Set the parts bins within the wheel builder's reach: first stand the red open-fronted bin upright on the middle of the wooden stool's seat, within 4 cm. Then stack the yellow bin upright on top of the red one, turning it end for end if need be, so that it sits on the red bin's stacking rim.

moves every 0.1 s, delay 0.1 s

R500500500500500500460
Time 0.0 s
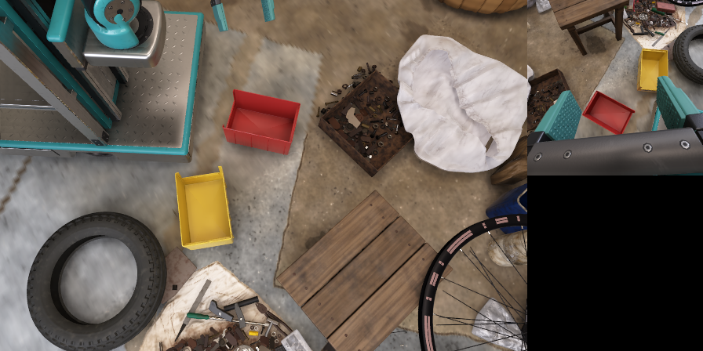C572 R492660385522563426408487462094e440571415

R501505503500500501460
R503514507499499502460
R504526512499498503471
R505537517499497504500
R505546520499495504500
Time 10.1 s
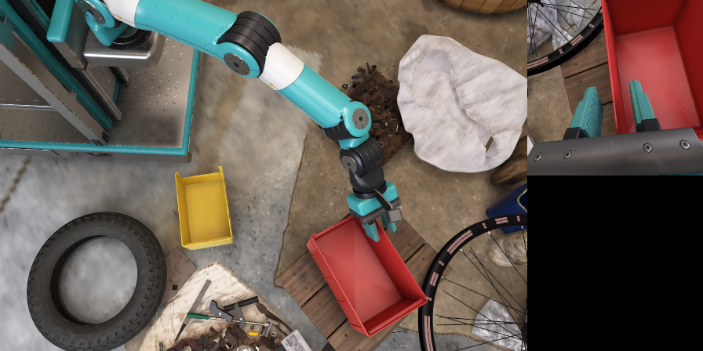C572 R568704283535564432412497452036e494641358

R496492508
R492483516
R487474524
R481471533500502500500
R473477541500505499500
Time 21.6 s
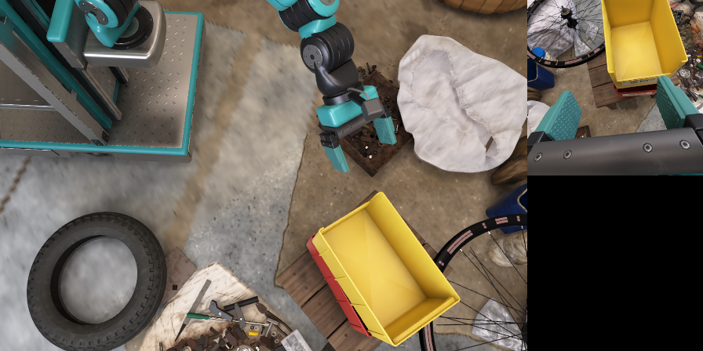C572 R546653309542557430415497447094e469586379

hold
hold
hold
hold
hold
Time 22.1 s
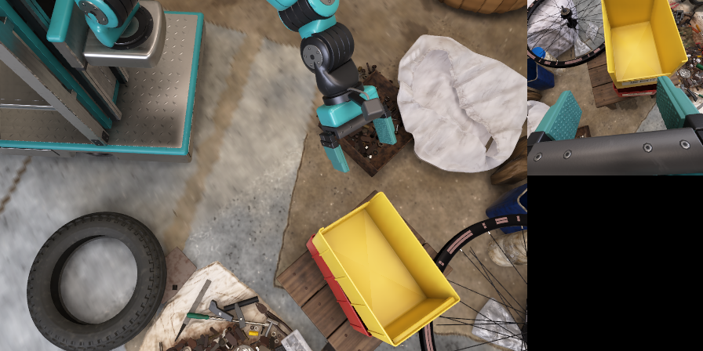C572 R546653309542557430415497447094e469586379

done
